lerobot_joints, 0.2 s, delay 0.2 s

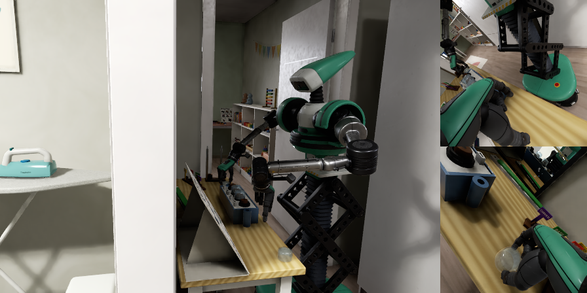R joints -43 80 12 121 50 -28 22, 372 -330 27, 0 0 -100, 94 35 0, 27, tips 15 16 124, 16 73 125, 6 43 68, -10 40 61, -21 39 55. L joints 52 68 -58 92 111 -91 -104, 383 310 105, -1 -1 -100, 54 84 -1, 53, tips 15 0 124, 15 -93 126, 6 -44 74, -10 -40 66, -21 -39 59. Torso joints 289. Base. Camera 826 1310 549, -24 -95 -18, -97 24 3
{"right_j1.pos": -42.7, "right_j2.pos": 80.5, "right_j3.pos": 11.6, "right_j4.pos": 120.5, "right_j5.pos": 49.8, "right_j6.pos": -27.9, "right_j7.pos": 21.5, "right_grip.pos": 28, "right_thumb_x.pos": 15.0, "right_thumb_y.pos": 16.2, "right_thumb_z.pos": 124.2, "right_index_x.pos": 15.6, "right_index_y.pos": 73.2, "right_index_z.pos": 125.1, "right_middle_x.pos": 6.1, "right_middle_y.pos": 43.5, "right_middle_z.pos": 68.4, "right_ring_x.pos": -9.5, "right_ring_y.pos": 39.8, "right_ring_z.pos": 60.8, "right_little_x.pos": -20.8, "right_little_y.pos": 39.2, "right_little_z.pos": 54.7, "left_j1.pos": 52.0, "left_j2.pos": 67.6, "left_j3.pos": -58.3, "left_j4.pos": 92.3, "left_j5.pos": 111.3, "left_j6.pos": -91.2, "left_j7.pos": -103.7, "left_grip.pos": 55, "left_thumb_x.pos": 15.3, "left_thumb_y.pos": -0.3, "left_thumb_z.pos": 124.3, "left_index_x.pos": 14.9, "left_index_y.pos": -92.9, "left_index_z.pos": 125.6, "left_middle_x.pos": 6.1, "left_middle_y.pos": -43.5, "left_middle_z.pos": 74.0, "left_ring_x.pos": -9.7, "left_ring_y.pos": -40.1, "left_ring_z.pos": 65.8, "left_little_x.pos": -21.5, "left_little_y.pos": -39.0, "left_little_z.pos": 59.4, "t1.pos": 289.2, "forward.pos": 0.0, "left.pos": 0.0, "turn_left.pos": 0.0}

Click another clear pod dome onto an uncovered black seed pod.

{"right_j1.pos": -42.6, "right_j2.pos": 80.6, "right_j3.pos": 11.5, "right_j4.pos": 120.5, "right_j5.pos": 49.8, "right_j6.pos": -27.9, "right_j7.pos": 21.6, "right_grip.pos": 13, "right_thumb_x.pos": 16.2, "right_thumb_y.pos": 33.5, "right_thumb_z.pos": 121.3, "right_index_x.pos": 17.2, "right_index_y.pos": 57.2, "right_index_z.pos": 121.5, "right_middle_x.pos": 6.1, "right_middle_y.pos": 43.5, "right_middle_z.pos": 65.0, "right_ring_x.pos": -9.6, "right_ring_y.pos": 40.3, "right_ring_z.pos": 58.1, "right_little_x.pos": -21.0, "right_little_y.pos": 40.3, "right_little_z.pos": 51.9, "left_j1.pos": 47.1, "left_j2.pos": 72.6, "left_j3.pos": -56.6, "left_j4.pos": 79.7, "left_j5.pos": 113.1, "left_j6.pos": -91.5, "left_j7.pos": -116.7, "left_grip.pos": 55, "left_thumb_x.pos": 15.4, "left_thumb_y.pos": 0.4, "left_thumb_z.pos": 124.3, "left_index_x.pos": 14.8, "left_index_y.pos": -92.8, "left_index_z.pos": 125.7, "left_middle_x.pos": 6.1, "left_middle_y.pos": -43.6, "left_middle_z.pos": 73.9, "left_ring_x.pos": -9.7, "left_ring_y.pos": -39.6, "left_ring_z.pos": 65.5, "left_little_x.pos": -21.2, "left_little_y.pos": -39.2, "left_little_z.pos": 59.1, "t1.pos": 289.2, "forward.pos": 0.0, "left.pos": -0.1, "turn_left.pos": 0.0}
